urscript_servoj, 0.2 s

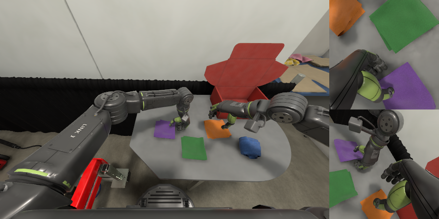R joints 41 80 -38 135 74 -57 18, 388 -238 963, 8 5 -100, 81 57 10, 50, tips 15 14 125, 21 79 125, 4 79 125, -13 80 122, -28 81 110. L joints 80 -5 -98 63 85 -78 -24, 457 -64 816, 2 57 -82, 5 82 57, 44, tips 15 -18 124, 21 -77 125, 4 -77 125, -13 -77 122, -27 -78 109. Torso joints 393. Base. Head 0 48. Camera 101 -3 1360, 67 0 -74, 0 -100 0
servoj([0.7131, 1.4026, -0.6631, 2.3500, 1.2991, -0.9882, 0.3188]) # right
rq_move(123) # right
set_thumb([0.015, 0.014, 0.125]) # right
set_index([0.021, 0.079, 0.125]) # right
set_middle([0.004, 0.079, 0.125]) # right
set_ring([-0.013, 0.080, 0.122]) # right
set_little([-0.028, 0.081, 0.110]) # right
servoj([1.3915, -0.0811, -1.7026, 1.1022, 1.4841, -1.3538, -0.4234]) # left
rq_move(138) # left
set_thumb([0.015, -0.018, 0.124]) # left
set_index([0.021, -0.077, 0.125]) # left
set_middle([0.004, -0.077, 0.125]) # left
set_ring([-0.013, -0.077, 0.122]) # left
set_little([-0.027, -0.078, 0.109]) # left
set_torso([0.393])
set_base([0.000, 0.000, 0.0000])
set_head([-0.0014, 0.8366])

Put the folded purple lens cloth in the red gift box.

servoj([0.7121, 1.4024, -0.6637, 2.3500, 1.2975, -0.9873, 0.3191]) # right
rq_move(124) # right
set_thumb([0.015, 0.015, 0.125]) # right
set_index([0.021, 0.078, 0.125]) # right
set_little([-0.028, 0.082, 0.110]) # right
servoj([1.3544, -0.0695, -1.6530, 1.1083, 1.4289, -1.3833, -0.4284]) # left
rq_move(161) # left
set_thumb([0.015, -0.023, 0.124]) # left
set_index([0.021, -0.073, 0.125]) # left
set_middle([0.004, -0.072, 0.125]) # left
set_ring([-0.013, -0.072, 0.122]) # left
set_little([-0.027, -0.074, 0.109]) # left
set_base([0.000, 0.000, 0.0002])
